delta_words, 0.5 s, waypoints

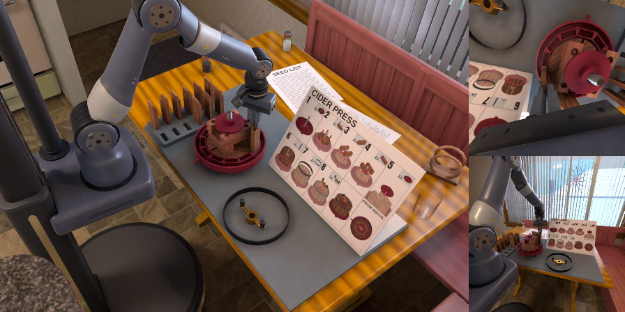R 60 937 1007, 0 100 0, -90 0 44, 7. Base. Camera 1862, 0 73 68, 100 0 0

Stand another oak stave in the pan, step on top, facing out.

R right 1 down 12 close 7 B500500500
